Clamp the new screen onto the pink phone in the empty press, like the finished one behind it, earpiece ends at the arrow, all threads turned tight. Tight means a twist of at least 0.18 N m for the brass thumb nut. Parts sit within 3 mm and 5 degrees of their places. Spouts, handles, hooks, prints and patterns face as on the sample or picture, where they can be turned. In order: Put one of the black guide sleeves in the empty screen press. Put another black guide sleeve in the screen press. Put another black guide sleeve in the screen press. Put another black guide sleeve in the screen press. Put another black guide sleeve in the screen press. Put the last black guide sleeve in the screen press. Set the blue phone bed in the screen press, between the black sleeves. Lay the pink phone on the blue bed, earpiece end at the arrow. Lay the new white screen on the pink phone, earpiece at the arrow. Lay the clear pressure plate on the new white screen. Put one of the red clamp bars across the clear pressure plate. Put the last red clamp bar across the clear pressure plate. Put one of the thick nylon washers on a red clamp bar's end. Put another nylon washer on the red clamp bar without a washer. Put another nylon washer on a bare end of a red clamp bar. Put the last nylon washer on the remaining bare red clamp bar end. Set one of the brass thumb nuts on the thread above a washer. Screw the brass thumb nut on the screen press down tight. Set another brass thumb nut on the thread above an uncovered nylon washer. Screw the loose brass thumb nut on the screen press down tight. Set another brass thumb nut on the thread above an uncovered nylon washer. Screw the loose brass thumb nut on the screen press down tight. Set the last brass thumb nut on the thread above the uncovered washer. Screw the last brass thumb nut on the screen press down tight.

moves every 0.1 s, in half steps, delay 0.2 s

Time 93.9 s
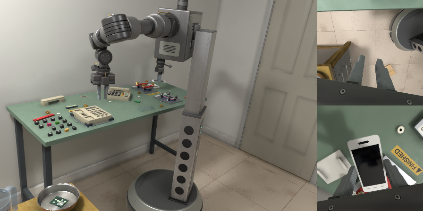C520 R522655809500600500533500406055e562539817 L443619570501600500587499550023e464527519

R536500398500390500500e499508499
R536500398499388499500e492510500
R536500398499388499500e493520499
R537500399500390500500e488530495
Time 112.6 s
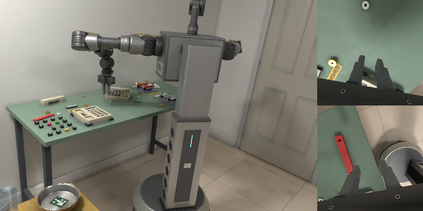C520 R601655769500600500561500421041e656563765 L428653684500600500590500456023e397561638

hold
hold
hold
R490502511e489492505 L494500493500492500500
R480508528e470484514 L484500483500480500500e503502472
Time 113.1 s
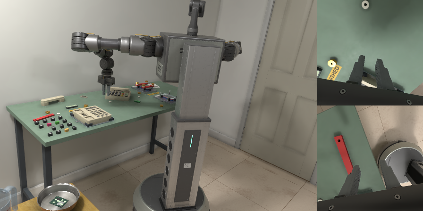C520 R601655769500600500561500421041e656563765 L428653684500600500590500456023e397561638

R458528556500502500500e442498523 L458500463500454500500
R442548574 L432502443500428500500
R446548567 L414500428500408500500
R463538544 L406502418500396500518e532496389
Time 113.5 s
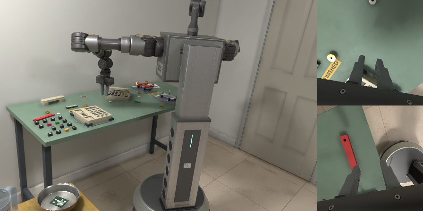C520 R594660779500600499560499420041e646563768 L421653677501600500599499483023e399563626

R485520522 L402500413498390500500e534484403
Re492502502 L402498411499390502500e532472422
L400500413499390502500e528476438
L398500414499390502500e526486448
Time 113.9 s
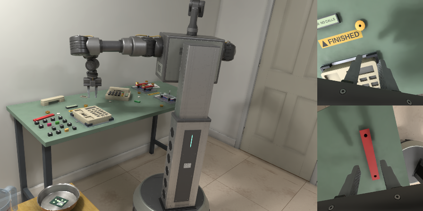C520 R589665785500600499560499420041e639566770 L404653663501600500589499546041e406560606

L399500416499390502500e521496460
L401502415499392502500e513502470
L400500413499390502500e511502485
L398500414500390502500e502510493
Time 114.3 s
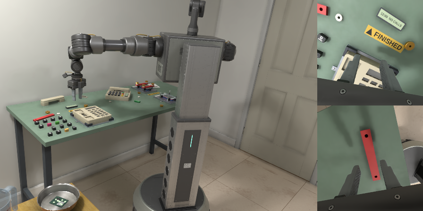C520 R589665785500600500560500420041e640566770 L384653646501600499533500595041e410559598

L399508416500390502500
L401522417498392500500
L409542422498398500500
L420556433498410500500
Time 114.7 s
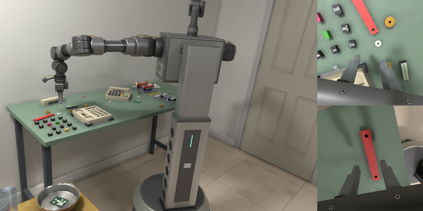C520 R589665785500600500560500420041e640566770 L364654628501600500458500591041e409561599

L441548455499438502500
L465530476499466502500
L485514489
hold
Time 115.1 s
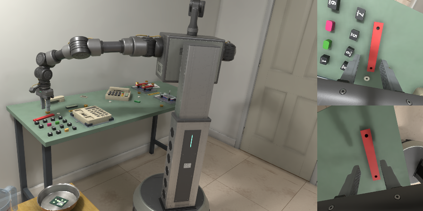C520 R589665785500600500560500420041e640566770 L350664616501600500417501556041e404565610

hold
L500502502498500500500
hold
hold
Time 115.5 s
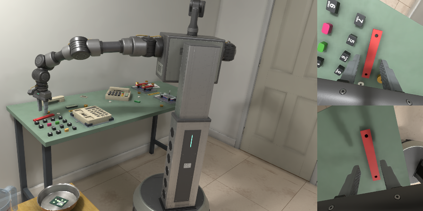C520 R589665785500600500560500420041e640566770 L349665615501600500415500553041e404565611

hold
R504510499 L502498500
R506520499500502500500
R508530498
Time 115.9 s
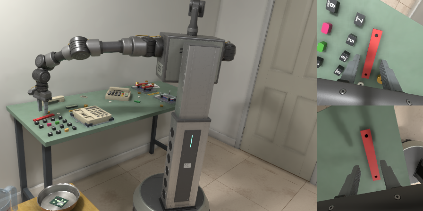C520 R589665785500600500560500420041e640566770 L349665616500600499415501553041e404565612

R506534499
R503534497
R502528500
R500520500
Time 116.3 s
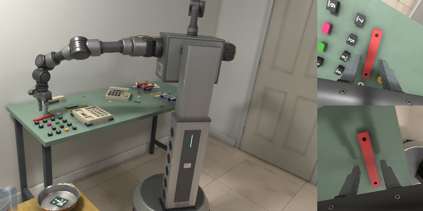C520 R590672784500600500560500420041e640570770 L349665615500600499415501553041e404565611

R498512500500500500471
R500506500
R500504500
hold
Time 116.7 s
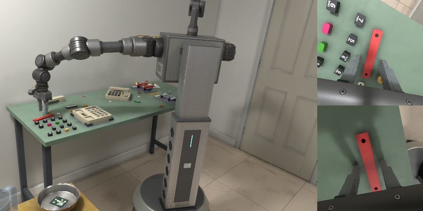C520 R590675784500600499560499420029e639573769 L349665615500600499415501553041e404565611

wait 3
R500502500500500500490
hold
hold
R500496500
R500486498
R489460490
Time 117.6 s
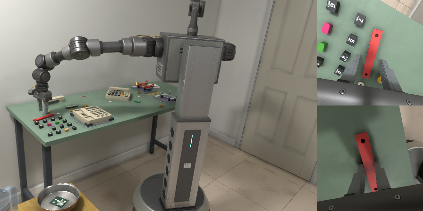C520 R590674784500600499560499420020e639573769 L349665616500600499415501553041e404565611

R476436479500498502500
R448422457500494500500
R424424436500492500500
R406444420500490498500e423470515
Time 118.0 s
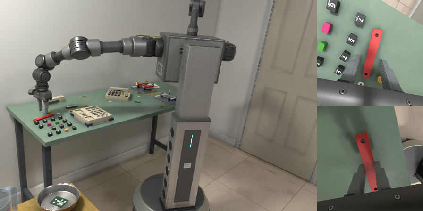C520 R585664780500600500561500421020e638567770 L349665616500600499415501553041e404565611

R398466414500490500500e398478513
R395486410500490500500e381476509
R398494414500490500500e377484502
R406504418498492500500e387500493
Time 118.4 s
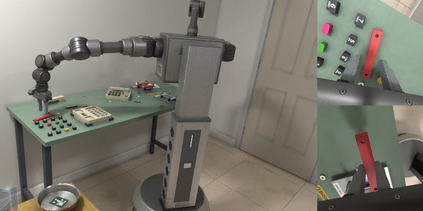C520 R566656764500600501566500425020e620561773 L349665615500600499415501553041e404565611

R419504429498492500500
R443510452
R469516473
R489512490
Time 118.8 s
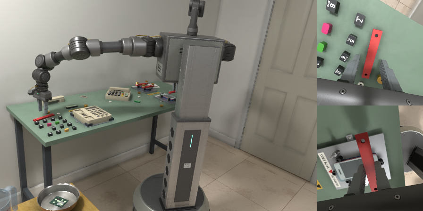C520 R550657750501600500570500429020e600562771 L349665615501600499415501553041e404565611

R497504497
hold
R500500500500498500500
hold
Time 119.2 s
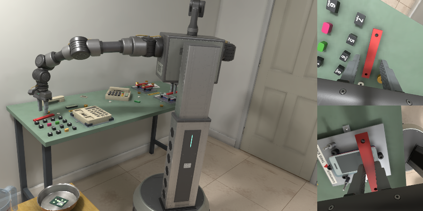C520 R548658749500600500570500428020e598564770 L349665616500600499415501553041e404565611

hold
hold
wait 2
R502502500
R502504500
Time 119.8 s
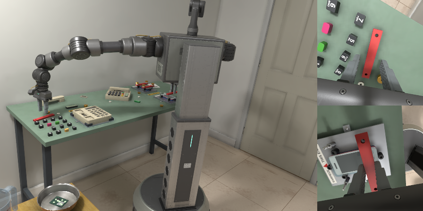C520 R548658749500600500571500429020e598564770 L349665615500600499415501553041e404565611

R502508501
R500510502
R500512500
R500510498
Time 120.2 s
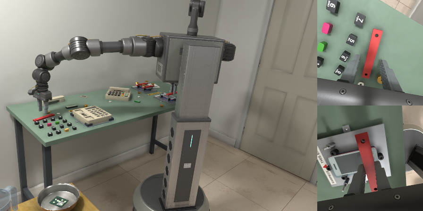C520 R548660749500600500570500429020e598565770 L349665615500600499415501553041e404565611

R502510500
R502510500
R502512500
R500512500
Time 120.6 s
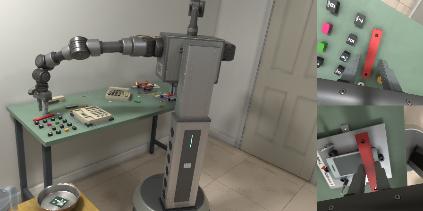C520 R548662749500600500571500429020e598566770 L349665615500600499415501553041e404565611

R500510500
R500510500
R500510500
R500510500
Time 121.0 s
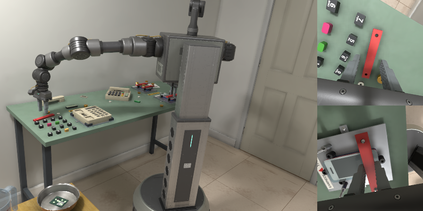C520 R548664749500600500571500429020e598568770 L349665615500600499415501553041e404565611

R500506500
hold
hold
R500502500500500500511 L499504504
L499508506502500501500
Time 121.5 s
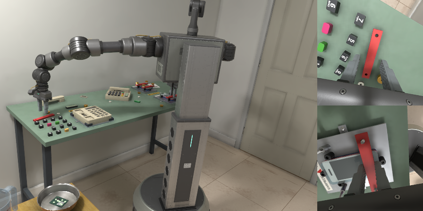C520 R548665749500600500571500429020e598569770 L349665615500600499415501553041e404565611

L500512508
L501516506
L501524506500502500500
L500528502
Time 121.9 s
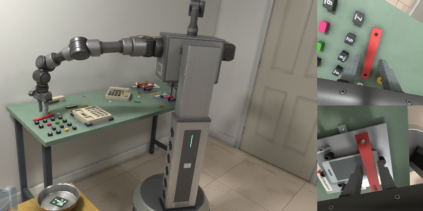C520 R548666749500600500571500429031e597569770 L349667617500600500415500553041e403566612

L498528500e490494525
L499526502e490492527
L504522499e493492520
L502514500500500500471e497498513
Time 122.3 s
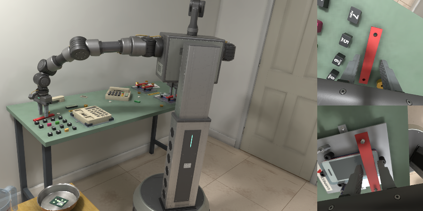C520 R548666749500600500571500429031e597569770 L349673617500600500416500554041e402566617

L502506500e498496509
L500502502
hold
hold
